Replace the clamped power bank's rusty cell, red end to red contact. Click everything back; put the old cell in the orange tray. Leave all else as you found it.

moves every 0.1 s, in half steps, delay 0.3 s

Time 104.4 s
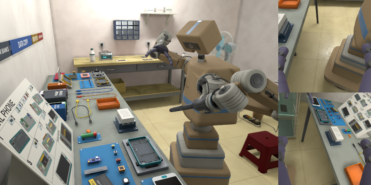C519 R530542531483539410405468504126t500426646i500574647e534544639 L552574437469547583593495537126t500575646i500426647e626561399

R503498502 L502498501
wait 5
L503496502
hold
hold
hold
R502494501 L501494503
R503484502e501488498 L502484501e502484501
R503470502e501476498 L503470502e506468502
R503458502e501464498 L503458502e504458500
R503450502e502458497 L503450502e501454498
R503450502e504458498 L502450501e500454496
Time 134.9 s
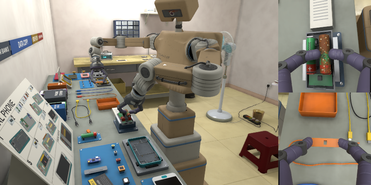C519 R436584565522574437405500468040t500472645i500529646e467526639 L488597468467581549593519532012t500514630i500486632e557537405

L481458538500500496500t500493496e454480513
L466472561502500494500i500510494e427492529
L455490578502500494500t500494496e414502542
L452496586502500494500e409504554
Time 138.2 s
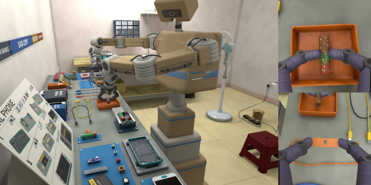C519 R436584565522574437405500468040t500472645i500529646e467527639 L455604527482582555595500531012t500515630i500486631e509538454

hold
Lt500493496i500511495
Lt500491495i500512493
Lt500493496i500510495
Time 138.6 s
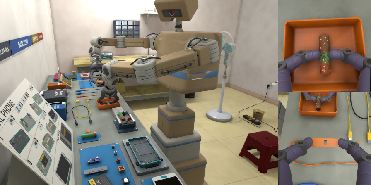C519 R436584565522574437405500468040t500472645i500529646e467526639 L455609527482582555595500531012t500515630i500486631e510541455

Lt500498499i500504499
L504500498t500501500i500499500
Lt500503500i500497500
L503498499t500506500i500494500
L503488499t500507500i500493500
L503476499i500495500
L506458499t500502500
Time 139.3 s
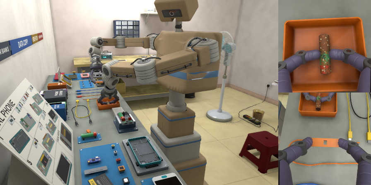C519 R436584565522574437405500468040t500472645i500529646e467527639 L455609527482582555595500531014t500516630i500485631e510542455

L506440499
L504430498t500499500
L503434499
L503450499
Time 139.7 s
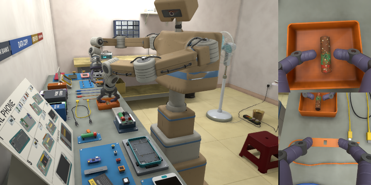C519 R436584565522574437405500468040t500472645i500529646e467526639 L455603527482582555595500531027t500522630i500479631e510538454

L503466499
hold
hold
hold
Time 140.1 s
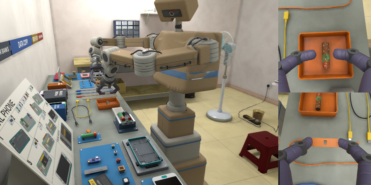C519 R436584565522574437405500468040t500472645i500529646e467526639 L455592527482582555595500531026t500521630i500479631e509533453

B499504500
B495515499
L505496496 B491530498
B487543498
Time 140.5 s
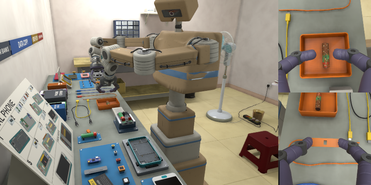C519 R436584565522574437405500468040t500472645i500529646e467527639 L455590527482582555595500531026t500521630i500479631e509532454

B485549498
B484549498
B487542498
L500498507 B490531498
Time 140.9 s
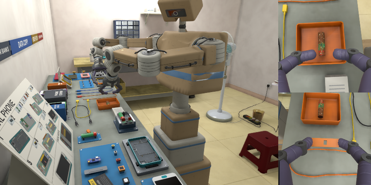C519 R444584554521574437405500468040t500472645i500529646e478526625 L463590515482582555595500531026t500521630i500479631e519532439

B496514499
hold
hold
hold
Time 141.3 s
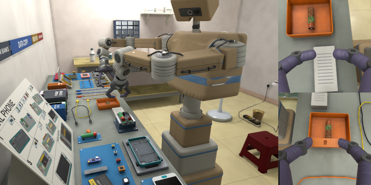C519 R455584541521575437405500469040t500472645i500529646e487527615 L473590502483581555595500530026t500521630i500479631e526532429

hold
hold
hold
hold
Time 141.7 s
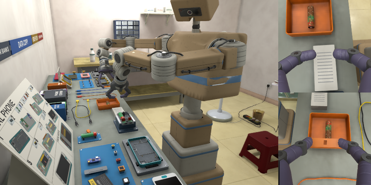C519 R454585542521574436405500469040t500472645i500529646e486526615 L473590503483582555595500530026t500521630i500479631e526532429

L501498491501494503500
L499498483503488507500
L495498471505480510500
L492498460507472512500
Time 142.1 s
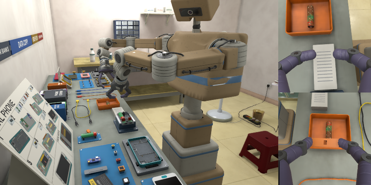C519 R454584541521574436405500469040t500472645i500529646e486527615 L473590503483582555595500530026t500521630i500479631e526532429

L490498456508468514500
L490498456508468514500
L490498453508466514500
L490498453508464514500
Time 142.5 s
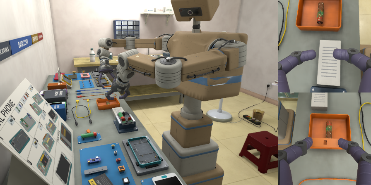C519 R454584541521574436405500469040t500472645i500529646e486527615 L470590496468578554589505546026t500521630i500479631e531538418

L488498455506466513500e531544474
L487498454507466512500e530552486
L486500451505464510500e528548489
L486498451504464509500e525546497
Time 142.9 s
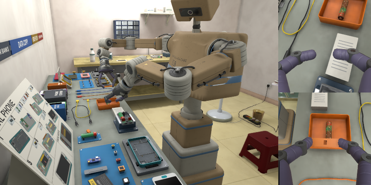C519 R454584541521574436405500469040t500472645i500529646e486527615 L467590487449572548575510565026t500521630i500479631e536543411

L486498451503462507500e522552509
L484498450501462506500e519554522
L484498447501462503500e514554530
L482498446498462499500e506546539
